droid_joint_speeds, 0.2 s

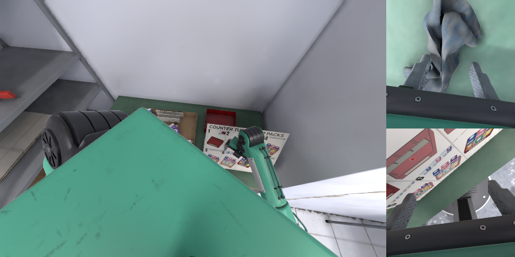R joints 24 5 -52 106 24 -115 60, 424 24 1010, 0 0 -100, 0 -100 0, 110. L joints -41 24 53 85 46 -77 71, 58 722 863, 0 2 -100, 85 53 1, 60. Torso joints 882. Base. Camera 105 47 1658, 40 33 -85, 64 -77 0

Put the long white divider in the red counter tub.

[0.00, 0.00, 0.00, 0.00, 0.00, 0.00, 0.00, 0.00, -0.22, 0.06, 0.16, 0.44, 0.16, -0.31, -0.04, 0.53, 0.000, 0.000, 0.000, 0.00]
